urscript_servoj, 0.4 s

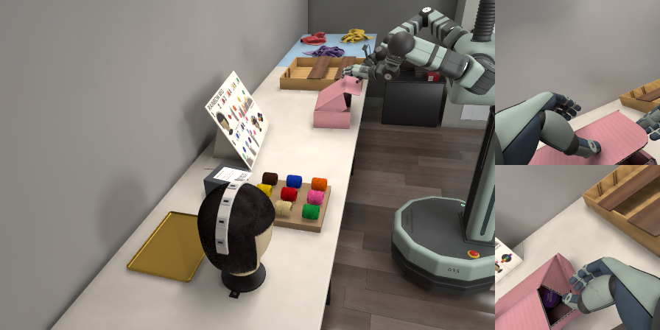R joints 124 60 41 117 17 10 34, 544 -176 129, 31 88 -35, 68 -46 -56, 17, tips 12 24 105, 18 53 105, 3 54 105, -10 53 102. L joints 117 15 63 120 38 62 9, 527 -62 187, 50 -54 -68, -84 -10 -54, 57, tips 13 -4 105, 18 -74 105, 4 -75 105, -11 -75 102. Torso joints 641. Base. Camera 378 1671 769, 32 -80 -51, -94 -33 -8
servoj([2.1706, 1.0546, 0.7196, 2.0488, 0.3011, 0.1813, 0.5964]) # right
rq_move(203) # right
set_thumb([0.012, 0.024, 0.105]) # right
set_index([0.018, 0.053, 0.105]) # right
set_middle([0.003, 0.054, 0.105]) # right
set_ring([-0.010, 0.053, 0.102]) # right
servoj([2.0415, 0.2641, 1.0957, 2.0884, 0.6601, 1.0842, 0.1501]) # left
rq_move(73) # left
set_thumb([0.013, -0.004, 0.105]) # left
set_index([0.018, -0.074, 0.105]) # left
set_middle([0.004, -0.075, 0.105]) # left
set_ring([-0.011, -0.075, 0.102]) # left
set_torso([0.641])
set_base([0.000, 0.000, 0.0000])

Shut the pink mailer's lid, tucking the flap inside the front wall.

servoj([2.1352, 1.1138, 0.6779, 1.8740, 0.1462, -0.0972, 0.2520]) # right
rq_move(179) # right
set_thumb([0.012, 0.019, 0.105]) # right
set_index([0.018, 0.058, 0.105]) # right
set_middle([0.003, 0.058, 0.105]) # right
set_ring([-0.010, 0.058, 0.102]) # right
servoj([2.0417, 0.2645, 1.0909, 2.0882, 0.6528, 1.0860, 0.1466]) # left
rq_move(71) # left
set_thumb([0.013, -0.003, 0.104]) # left
set_base([0.000, 0.000, -0.0002])
